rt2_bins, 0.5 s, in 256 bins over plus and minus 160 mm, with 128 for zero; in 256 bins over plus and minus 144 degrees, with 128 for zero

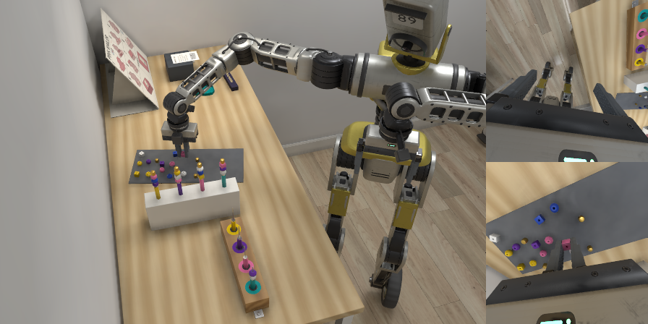R 190 -660 64, 0 0 -100, -14 99 0, 14. L 402 -33 340, 0 0 -100, 0 -100 0, 110. Base. Camera 1224 -125 1113, -69 -21 -69, -28 96 -2

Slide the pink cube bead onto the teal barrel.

0 163 158 220 128 128 119 231 128 128 128 128 128 128 0 128 128 128
